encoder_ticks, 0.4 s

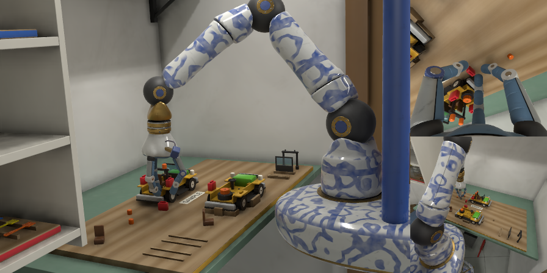R joints 12 33 38 104 -26 49 11, 508 142 86, 5 2 -100, 89 45 5, 22, tips 0 -30 147, 12 7 147, -12 7 146. Torso joints 485. Base. Camera -203 1212 471, 46 -86 -20, -89 -46 -6
2180,2427,2479,3226,1749,2605,2178,22,0,-30,147,12,7,147,-12,7,146,485,0,0,2048

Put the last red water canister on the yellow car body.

2159,2450,2493,3233,1597,2622,1957,22,0,-30,147,12,7,147,-12,7,147,485,0,0,2048
